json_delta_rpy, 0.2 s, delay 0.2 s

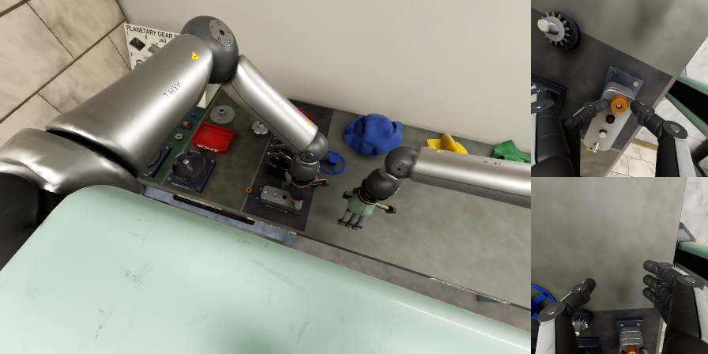R 435 -186 931, 0 0 -100, -100 -1 0, 70, tips 0 -45 145, 23 43 147, 0 43 147, -23 43 147. L 419 11 931, 0 0 -100, -94 -35 0, 30, tips 0 25 145, 23 -99 132, 0 -23 147, -23 -101 131. Base. Head 19 62. Camera 117 20 1639, 44 15 -88, 33 -95 0

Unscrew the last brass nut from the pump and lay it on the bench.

{"right": {"grip": 0.56}, "left": {"position": {"x": -0.1, "y": -0.2, "z": -0.8}, "grip": 0.06, "thumb": {"thumb_x": 0.0, "thumb_y": -1.5, "thumb_z": -0.5}, "index": {"index_x": 0.0, "index_y": 2.4, "index_z": 2.1}, "middle": {"middle_x": 0.0, "middle_y": 5.3, "middle_z": -2.7}, "ring": {"ring_x": 0.0, "ring_y": 2.0, "ring_z": 0.9}}}
